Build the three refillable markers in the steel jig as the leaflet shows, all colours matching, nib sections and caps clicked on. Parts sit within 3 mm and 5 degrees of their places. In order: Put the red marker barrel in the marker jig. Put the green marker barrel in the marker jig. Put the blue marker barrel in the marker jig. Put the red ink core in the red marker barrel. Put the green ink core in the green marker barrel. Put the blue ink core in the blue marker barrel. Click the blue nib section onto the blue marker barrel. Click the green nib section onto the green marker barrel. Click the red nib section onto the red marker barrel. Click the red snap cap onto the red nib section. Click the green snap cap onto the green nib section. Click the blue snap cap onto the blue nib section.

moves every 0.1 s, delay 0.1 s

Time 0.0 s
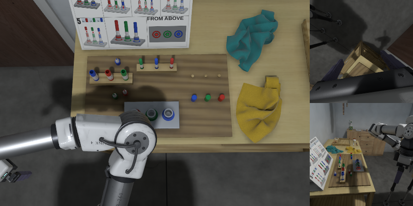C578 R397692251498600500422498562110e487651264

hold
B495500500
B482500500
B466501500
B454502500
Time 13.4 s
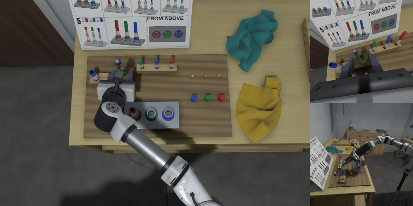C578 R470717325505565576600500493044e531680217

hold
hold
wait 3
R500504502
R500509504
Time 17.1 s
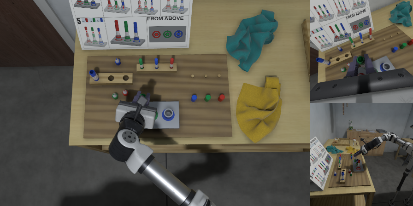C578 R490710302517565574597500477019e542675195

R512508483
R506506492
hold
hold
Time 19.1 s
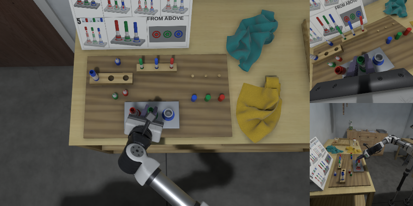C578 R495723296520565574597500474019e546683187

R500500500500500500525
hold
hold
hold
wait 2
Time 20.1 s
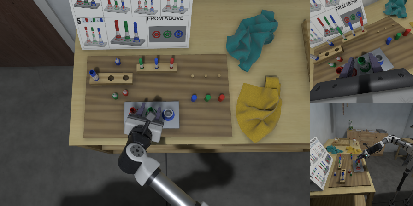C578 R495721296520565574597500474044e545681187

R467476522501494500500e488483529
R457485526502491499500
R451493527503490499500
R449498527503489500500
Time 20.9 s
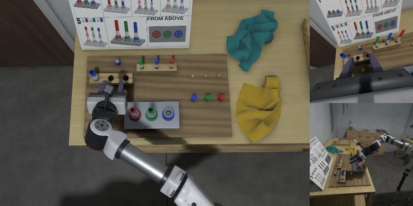C578 R460711316501560580600500499044e532677214

R460511519502493501500e479511526
R473513513501495501500e484509518
R486510507e492506509
R495505503e496503504
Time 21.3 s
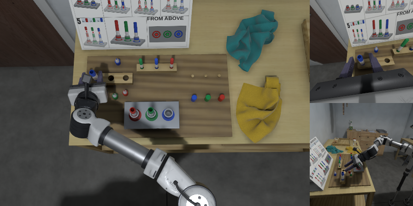C578 R444716324492558581600500509044e523681226

Re499502501
hold
hold
hold
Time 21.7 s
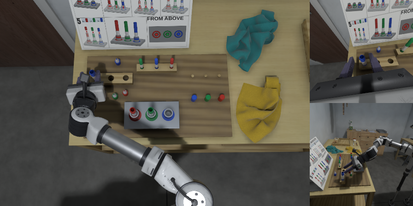C578 R443717325492558581600500510044e522682227

hold
R500501500
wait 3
R499504502
R499509504
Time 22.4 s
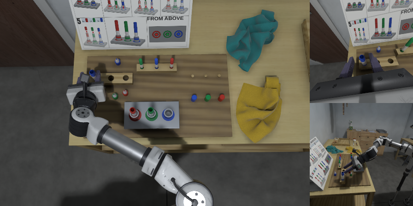C578 R443717325492558581600500510044e522682227

R499514507
R499516509
R499516510
R499514508
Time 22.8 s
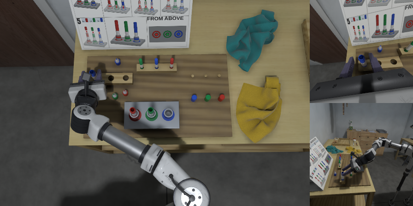C578 R442723328492558581600500510044e521685228

R499511506
R499507504
R500504502
hold
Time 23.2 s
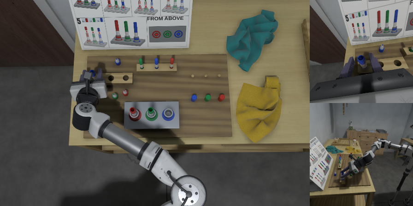C578 R442727331492558581600500510044e519689230

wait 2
R500500500500500500460
R500500500500500500460
R500500500500500500460
R500500500500500500460
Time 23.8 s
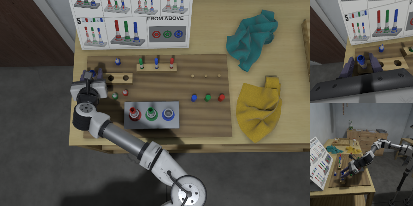C578 R442727331492558581600500510040e519689230

hold
hold
R500499500
R500491500
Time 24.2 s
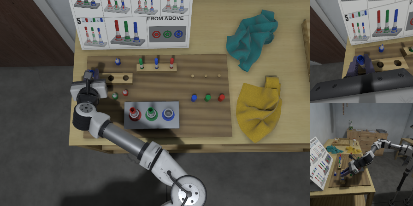C578 R442727331492558581600500510019e519689230

R501482500
R504475499e501481498
R509473496500501499500
R524475489500504499500
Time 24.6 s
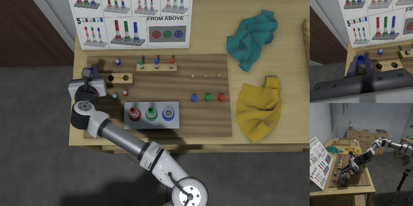C578 R443720330492558581600500510019e520685229

R537479481500507500500
R547485477500509500500
R550489475500510500500e527491466
R551492474500511500500e525492465
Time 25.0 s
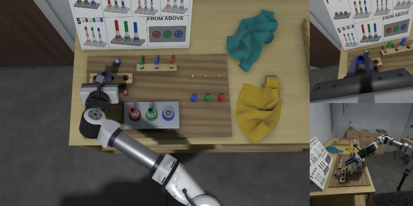C578 R459712322501558582600500499019e528679220

R552493474500512500500e523493464
R552495474500512500500
R552497474500512500500
R551499474500511500500
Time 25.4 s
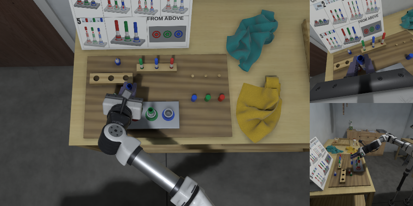C578 R480709311514557581599500483019e538677204

R551500474499511500500
R549502475499510500500e514500461
R545505477500508500500e512500461
R534508482500505500500
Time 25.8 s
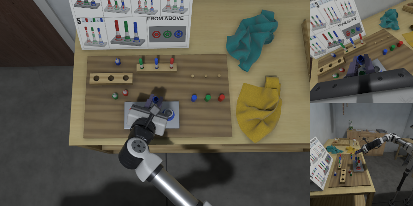C578 R501709300526558577595500468019e545677188

R522509489500503500500
R510506495
R503503498500501500500
hold
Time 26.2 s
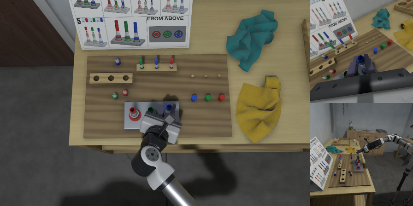C578 R510712296529558577594500465019e547679178

hold
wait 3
R500502500
R501505500
R500508500
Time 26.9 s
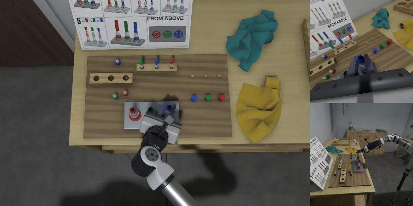C578 R510713295529558576593500464019e547679179

R500510500
R500514500
R500519500
R499518500
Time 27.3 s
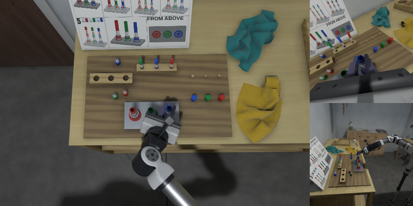C578 R510717296529558576593500464019e548682179

R499513500
R500507499
hold
hold
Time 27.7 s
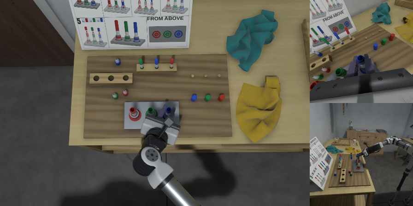C578 R510723296529557576593500464019e548686179

hold
R499501500500500500519
hold
hold
hold
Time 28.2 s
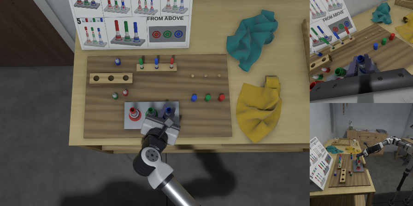C578 R510723296529557577593500464019e548687179

hold
hold
R501495502
R503486505e499487502
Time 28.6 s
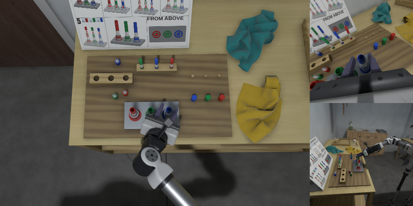C578 R510723295529557577593500464038e548687179

R503480516
R503478533500498499500
R503483547
R502489554501497500500e488497538
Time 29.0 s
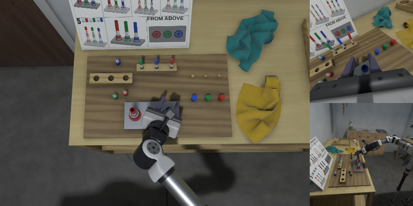C578 R511716303529557577594500465038e546682184

R501496556502496500500e485500540
R501500555502497499500e484504539
R500504547501498499500e485505533
R500508533501498499500e489505522
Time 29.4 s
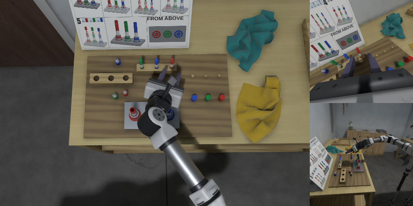C578 R511713326526556579595500469038e541681200

R501509518
R501505507
hold
hold
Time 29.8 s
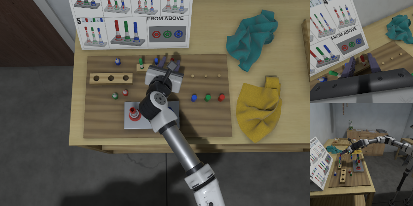C578 R512716335525556579596500471038e537683207

hold
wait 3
R500503503
R501506506
R502508508500500501500
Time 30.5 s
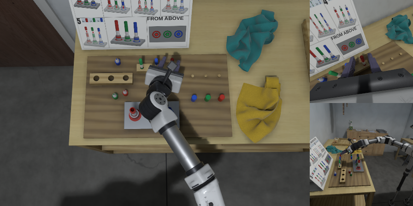C578 R512716335525555580596500471038e537683207

R502508509
R502507508
R501505505
R501503502
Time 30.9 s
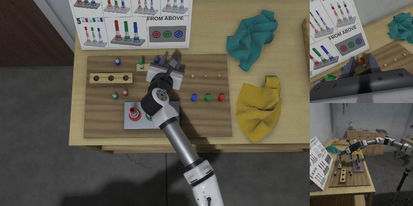C578 R512719339524556580596501471038e536686210

hold
hold
R500500500
R500500500500500500462
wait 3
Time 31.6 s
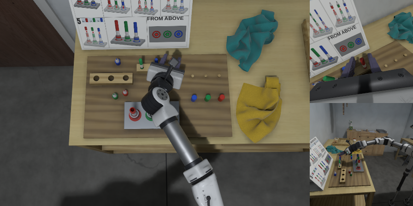C578 R513720339524555580596500471038e536686210

hold
hold
hold
hold
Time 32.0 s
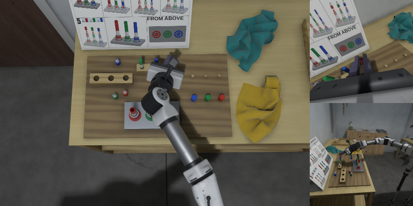C578 R513720339524555580596500471010e536686210

R500499500
R500491500
R500482500
R500474499
R498469497
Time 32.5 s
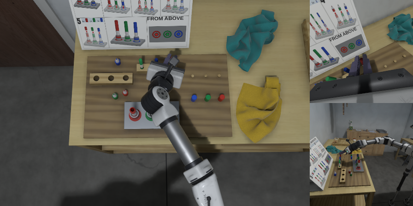C578 R513717339524555580596501471010e536684210

R491466487500498500500
R482464476500497500500e506475484
R476467466500497500500e508478480
R472472462500496500500e508480478
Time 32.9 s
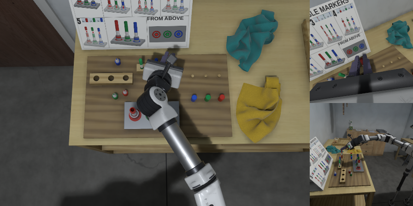C578 R509703334522555580596501473010e537676207

R470478459500496500500
R469481458500496500500
R467484457499496500500
R467487457499496500500
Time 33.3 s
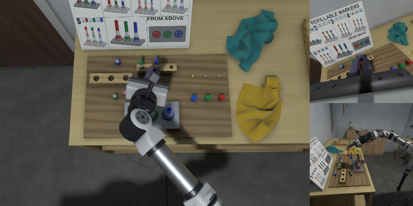C578 R496692317518555582598500478010e540669197

R468491457500496500500
R471495460500497500500
R478500470500498500500e501493491
R485504480
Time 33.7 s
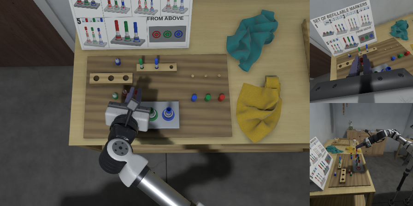C578 R483688299514555582599500484010e542665191

R492505490499499501500
hold
hold
hold
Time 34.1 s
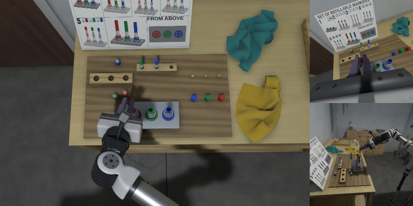C578 R479690294512556582599500485010e542664189

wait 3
R499504499
R499508499
R499513499
R500517500
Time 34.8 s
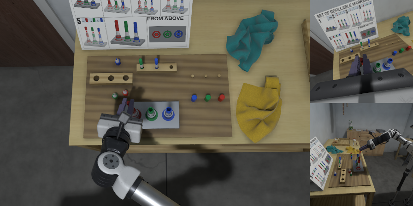C578 R479692294512556582599500485010e542665189

R500525500
R499532500
R499535500e503517503
R500535499e502517503
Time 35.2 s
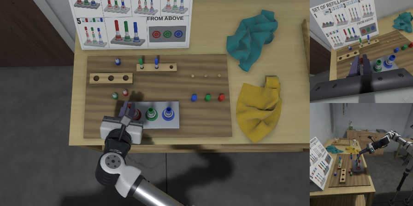C578 R478702294512556582599500485010e543671191

R500529499
R500522499
R500512500500500500500
hold
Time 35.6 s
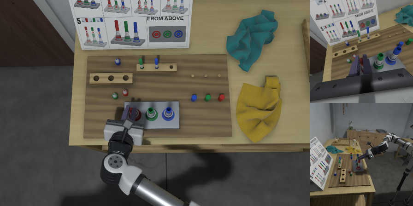C578 R479714294512555582599500485010e544678192

hold
hold
R500500500500500500528
hold
hold
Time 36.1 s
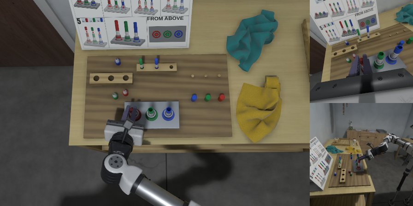C578 R479715294513555582599500485010e544678192

hold
hold
hold
R500496501
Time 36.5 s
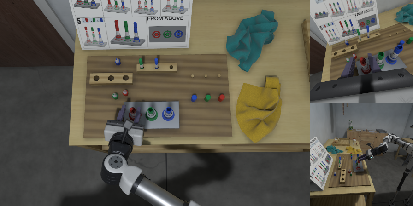C578 R478715294513555582599500485038e544678192

R501490504
R502486514
R504487527e493492514
R505492539e491493520
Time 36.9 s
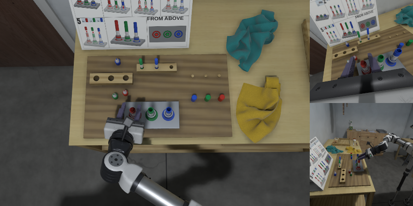C578 R479711296513555582599500485038e543677193

R506497545
R506501548
R506504548499499500500
R506507546
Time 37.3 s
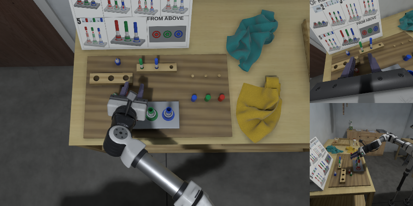C578 R481709314512556582599500485038e539676203

R506510543e486505524
R505513534
R503513522
R501511511
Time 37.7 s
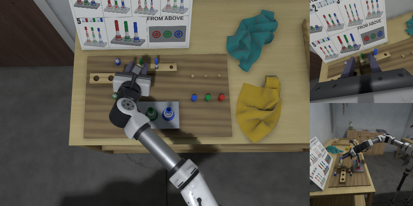C578 R484713332512556582599500486038e533678213

hold
hold
hold
R500501500
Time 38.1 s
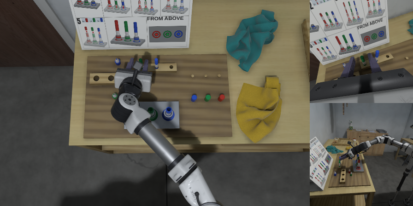C578 R484715335512556582599500486038e532680215

hold
hold
hold
R500503503
R501506506
